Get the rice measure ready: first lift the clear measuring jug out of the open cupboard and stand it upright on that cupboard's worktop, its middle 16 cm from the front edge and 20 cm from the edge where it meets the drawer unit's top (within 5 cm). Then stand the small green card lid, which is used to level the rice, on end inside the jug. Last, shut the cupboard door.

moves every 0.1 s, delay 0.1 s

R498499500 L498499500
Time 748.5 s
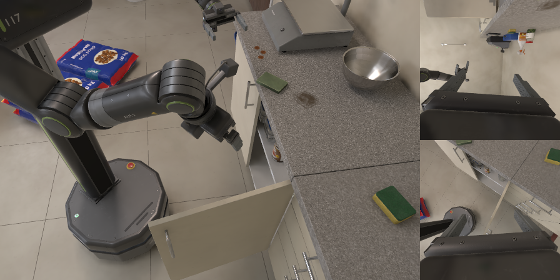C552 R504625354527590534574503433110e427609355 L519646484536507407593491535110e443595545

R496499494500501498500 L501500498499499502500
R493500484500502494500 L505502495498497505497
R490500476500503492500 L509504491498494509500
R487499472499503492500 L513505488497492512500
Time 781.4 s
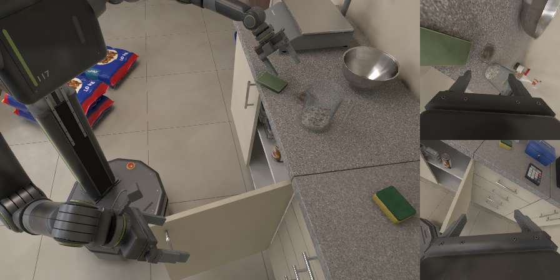C552 R481661308569571513551465421110e388663328 L571675470559564451568428487085e475628532

L488507510487491508505
L488506511487490508500
L487506511487490508500
L487506510487490507500
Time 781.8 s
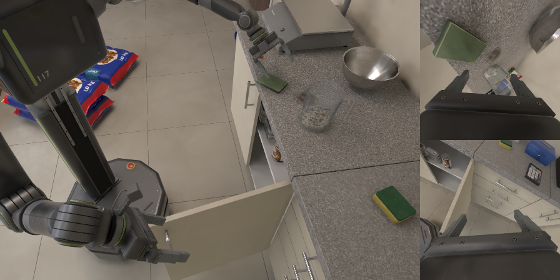C552 R481661308569571513551465421110e388663328 L567678475559561447577437512095e471626536

L488506510487490507500
L489506510488490508500
L489506510488490508500
L489506509488490508500
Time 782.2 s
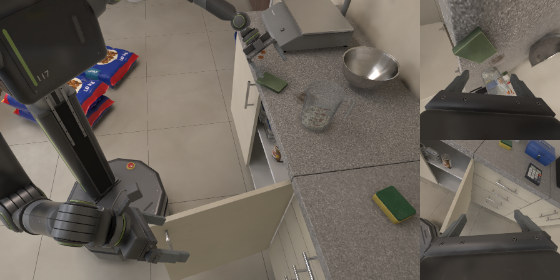C552 R480661308569571513551465421110e388663328 L562682479560558444580451536095e466625539

L489506509488489508500
L489506509488489508500
L490506509488490508500
L492504508488490507500
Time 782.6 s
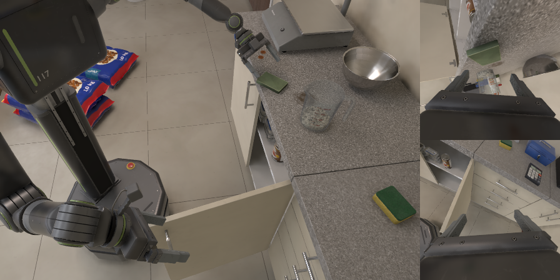C552 R480661308569571513551465421110e388663328 L558685484562555444577470556095e462625542

L492504507488489507500
L494503505489490507500
L496503504490491506500
L497502503492493504500
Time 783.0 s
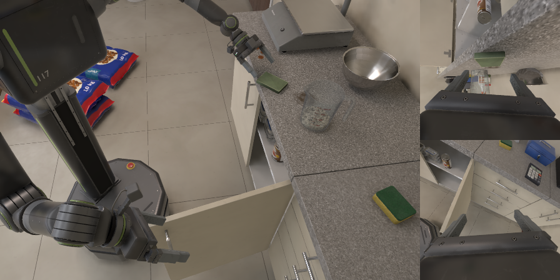C552 R480661308569571513551465421110e388663328 L555687487565552444569491572095e459625543

L498500502495496503500
L498499501497498501500
hold
L498499500500500500500
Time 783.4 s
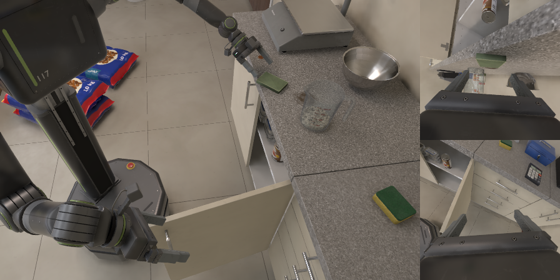C552 R480661308569571513551465421110e388663328 L555688487567550445564501577095e458627543

hold
hold
L501507499500501500497
L503516497500501499500
